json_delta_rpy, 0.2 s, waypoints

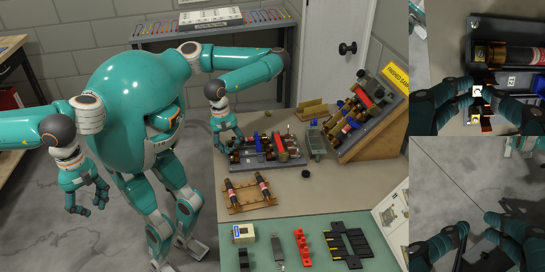R 330 -405 173, 0 0 -100, -5 100 0, 17, tips 0 -17 145, 12 16 146, -12 16 147. L 363 93 43, 12 8 -99, 72 68 14, 7, tips 0 13 145, 12 -12 146, -12 -10 146. Base. Camera 964 -596 772, -59 56 -59, 74 66 -11

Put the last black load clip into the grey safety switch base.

{"right": {"position": {"x": 0.0, "y": 0.3, "z": -0.3}, "thumb": {"thumb_x": 0.0, "thumb_y": 0.6, "thumb_z": 0.0}, "index": {"index_x": 0.0, "index_y": -0.7, "index_z": -0.1}, "middle": {"middle_x": 0.0, "middle_y": -0.5, "middle_z": -0.3}}, "left": {"position": {"x": -0.1, "y": 0.0, "z": -7.5}, "rotation": {"roll": 0.0, "pitch": 0.1, "yaw": 0.0}, "grip": 0.00, "thumb": {"thumb_x": 0.0, "thumb_y": -7.0, "thumb_z": -2.0}, "index": {"index_x": 0.0, "index_y": 7.0, "index_z": -3.0}, "middle": {"middle_x": 0.0, "middle_y": 3.2, "middle_z": -1.0}}, "base": {"forward": 0.1, "left": -0.2, "turn_left": 0.0}}
